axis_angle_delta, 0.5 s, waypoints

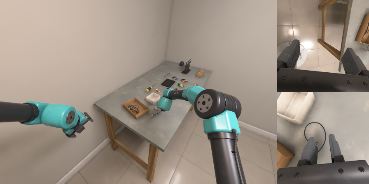R 811 -12 84, 73 4 -68, 6 -100 0, 28. L 370 391 240, 45 13 -88, 79 -52 33, 94. Camera 56 20 719, 80 19 -56, 23 -97 0

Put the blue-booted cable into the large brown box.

right position: 4.5 -0.1 -5.5; rotation: -0.17 -0.15 -0.97 2.3
